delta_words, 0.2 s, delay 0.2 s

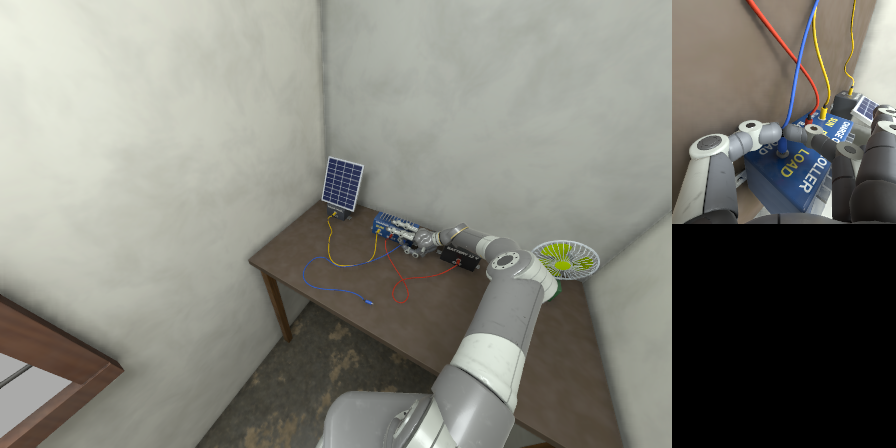R 323 793 773, -63 64 44, -54 -77 34, 1, tips 0 -15 158, 30 117 163, 0 9 161, -30 117 163. Base. Camera 1771, 0 65 76, 100 0 0

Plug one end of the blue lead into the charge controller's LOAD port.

R right 6 up 5 away 9 tipaway 0 close 1t500503498i500499501m500494496r500498501 B500500500
